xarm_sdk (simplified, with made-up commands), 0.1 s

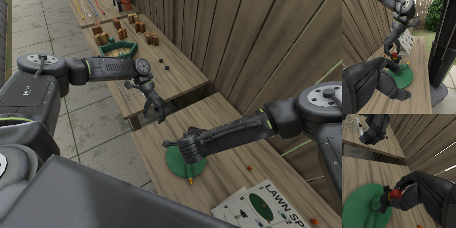R 385 38 190, -1 0 -100, 100 1 -1, 22, tips 14 20 104, 21 54 105, 5 56 105, -8 36 47, -19 35 43. L 420 211 224, -51 4 -86, 8 100 0, 53, tips 13 -6 105, 20 -72 105, 5 -72 105, -8 -34 55, -18 -33 50. Base. Camera 123 27 769, 52 18 -83, 33 -94 0
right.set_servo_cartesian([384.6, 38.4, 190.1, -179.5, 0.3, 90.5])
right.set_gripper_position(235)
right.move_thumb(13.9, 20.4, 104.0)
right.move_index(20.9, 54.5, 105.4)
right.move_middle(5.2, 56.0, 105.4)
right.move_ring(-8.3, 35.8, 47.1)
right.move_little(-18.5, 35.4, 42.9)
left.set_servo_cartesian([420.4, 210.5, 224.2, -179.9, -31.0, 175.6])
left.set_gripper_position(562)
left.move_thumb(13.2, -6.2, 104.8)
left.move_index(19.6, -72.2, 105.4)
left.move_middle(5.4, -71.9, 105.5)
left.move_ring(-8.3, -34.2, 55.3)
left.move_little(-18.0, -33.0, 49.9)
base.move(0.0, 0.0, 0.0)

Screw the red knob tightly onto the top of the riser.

right.set_servo_cartesian([383.6, 37.1, 190.5, -179.9, 0.2, 88.0])
right.set_gripper_position(253)
right.move_thumb(13.0, 18.7, 103.8)
right.move_index(19.9, 54.5, 105.4)
right.move_middle(6.2, 57.0, 105.4)
right.move_ring(-8.4, 35.9, 46.8)
right.move_little(-18.2, 35.5, 43.0)
left.set_servo_cartesian([419.9, 210.1, 224.5, -179.9, -31.0, 175.6])
left.set_gripper_position(563)
left.move_thumb(13.8, -6.1, 104.8)
left.move_index(19.6, -73.2, 105.4)
left.move_ring(-8.4, -34.2, 55.5)
left.move_little(-17.4, -33.2, 49.9)
base.move(-0.1, 0.1, 0.0)
